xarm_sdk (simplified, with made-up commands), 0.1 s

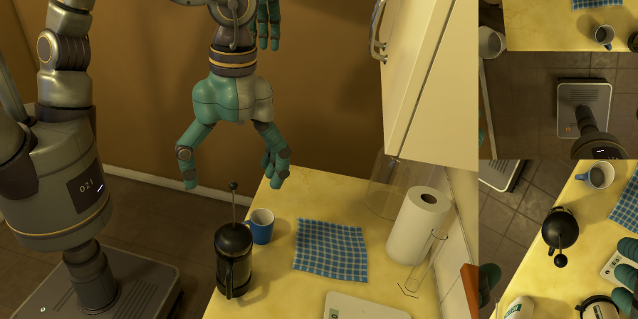R 729 -122 408, 0 -1 -100, 86 51 -1, 150, tips 0 -91 232, 37 87 234, 0 87 234, -37 87 234. L 660 257 546, 0 0 -100, 0 -100 0, 202, tips 0 120 232, 37 -117 234, 0 -117 234, -37 -117 234. Camera 915 -652 855, -25 77 -59, 95 31 1
right.set_servo_cartesian([728.6, -122.1, 408.0, -179.5, 0.5, 120.8])
right.set_gripper_position(631)
right.move_thumb(0.0, -90.5, 231.8)
right.move_index(36.8, 87.5, 234.5)
right.move_middle(0.0, 87.5, 234.5)
right.move_ring(-36.8, 87.5, 234.5)
left.set_servo_cartesian([660.4, 256.8, 545.8, -180.0, 0.1, 0.0])
left.set_gripper_position(850)
left.move_thumb(0.0, 119.6, 231.8)
left.move_index(36.8, -116.9, 234.5)
left.move_middle(0.0, -116.9, 234.5)
left.move_ring(-36.8, -116.9, 234.5)

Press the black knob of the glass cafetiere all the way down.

right.set_servo_cartesian([728.3, -115.6, 356.3, -179.9, 0.5, 112.8])
right.set_gripper_position(632)
right.move_thumb(0.0, -90.4, 231.4)
right.move_index(36.9, 88.0, 234.4)
right.move_middle(0.0, 88.0, 234.4)
right.move_ring(-36.9, 88.0, 234.4)
